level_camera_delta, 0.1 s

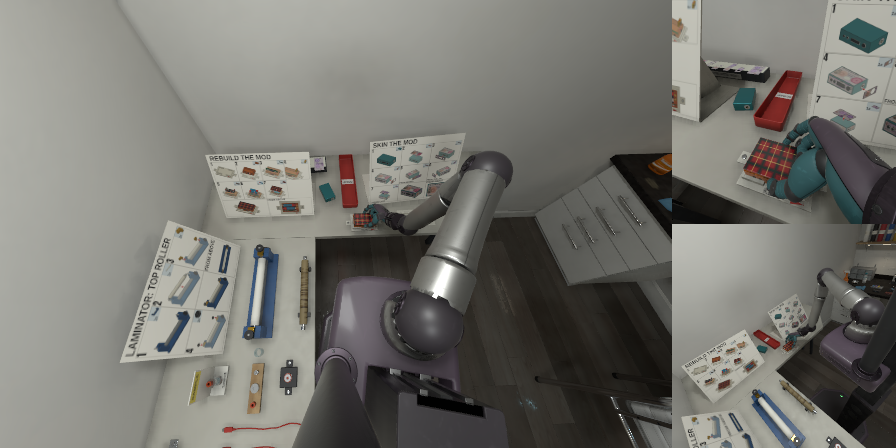R 136 904 484, -57 82 1, -3 -3 100, 37, tips 15 12 124, 15 82 125, 6 45 63, -10 42 56, -22 42 51. Base. Camera 1769, 0 89 45, 100 0 0

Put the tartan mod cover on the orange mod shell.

R500501500500500500485t501512499i501488499r500500500l501499500 B500500500
